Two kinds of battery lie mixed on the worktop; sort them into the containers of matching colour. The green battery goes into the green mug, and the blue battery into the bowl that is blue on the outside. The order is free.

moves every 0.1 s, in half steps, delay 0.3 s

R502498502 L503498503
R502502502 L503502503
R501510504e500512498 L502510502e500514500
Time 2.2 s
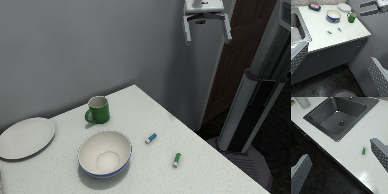C539 R544550377503552415400505500104e551453451 L657517353413549498498499600104e771513349

R501522504e500524500 L502522502e500526500
R502534502e502536500 L500534502e500536498
R502542502e498544498 L500544502e500544500
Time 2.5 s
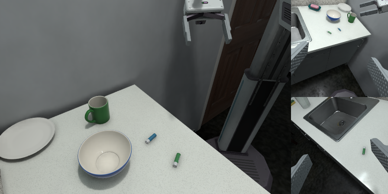C539 R544550377503553415400505500104e551453451 L657517353413549498498499600104e771513349

R502552502e489554498 L503554503e500554500
R501550504e490552500 L503552503e502552502
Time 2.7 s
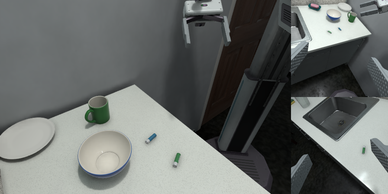C539 R544552377503553415400505500104e551456451 L657519353413549498498499600104e771516349

R503542503e498544498 L503542503e500544500
R503538503e502540498 L502536502e500540500
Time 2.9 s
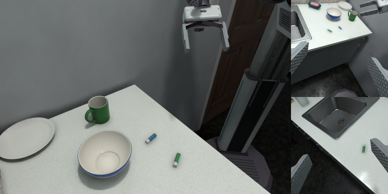C539 R544558377503553415400505500104e551460451 L657524353413549498498499600104e771520349

R502540502e500542498 L502540502e500542500
R502542502e498544498 L503544503e500544500
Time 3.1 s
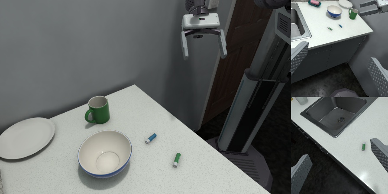C539 R544563377503553415400505500104e549466451 L657530353413549498498499600104e771526349

R502538502e500542498 L503540503e500542498
R502538502e502540498 L502538502e498542498
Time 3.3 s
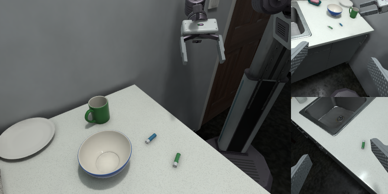C539 R544567377503553415400505500104e550470451 L657534353413549498498499600104e771530349

R500538502e502542498 L500538502e498542498
R503540503e500542498 L501540504e500542500
